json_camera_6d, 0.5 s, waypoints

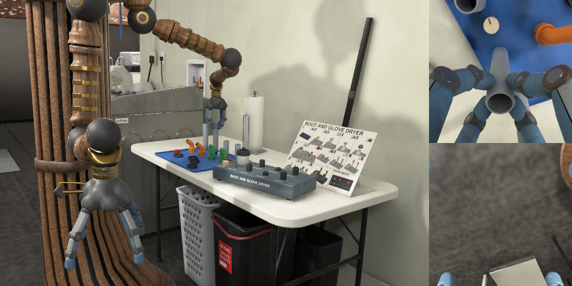R -267 257 975, -2 98 20, 58 -16 80, 195, tips 0 -110 179, 109 0 179, 0 109 179, -109 0 179. L 8 -100 2322, -1 98 20, -57 16 -81, 25, tips 0 22 178, 23 0 178, 0 -23 178, -22 0 178. Base. Camera 547, 2 -98 -20
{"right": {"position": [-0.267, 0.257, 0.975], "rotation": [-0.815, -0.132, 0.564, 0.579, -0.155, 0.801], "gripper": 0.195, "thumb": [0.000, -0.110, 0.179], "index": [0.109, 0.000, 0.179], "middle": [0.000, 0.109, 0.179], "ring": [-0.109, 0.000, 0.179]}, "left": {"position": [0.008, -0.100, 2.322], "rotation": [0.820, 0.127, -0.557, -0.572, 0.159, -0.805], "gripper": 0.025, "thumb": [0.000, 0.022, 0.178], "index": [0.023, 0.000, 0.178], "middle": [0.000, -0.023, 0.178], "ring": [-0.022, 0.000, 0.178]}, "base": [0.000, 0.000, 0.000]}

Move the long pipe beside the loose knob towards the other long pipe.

{"right": {"position": [-0.267, 0.257, 0.975], "rotation": [-0.815, -0.131, 0.564, 0.579, -0.155, 0.801], "gripper": 0.195, "thumb": [0.000, -0.110, 0.179], "index": [0.109, 0.000, 0.179], "middle": [0.000, 0.109, 0.179], "ring": [-0.109, 0.000, 0.179]}, "left": {"position": [-0.024, -0.143, 2.326], "rotation": [0.743, 0.146, -0.653, -0.668, 0.132, -0.732], "gripper": 0.010, "thumb": [0.000, 0.001, 0.165], "index": [-0.009, 0.000, 0.157], "middle": [0.001, 0.008, 0.158], "ring": [0.010, 0.000, 0.157]}, "base": [0.000, 0.000, 0.000]}
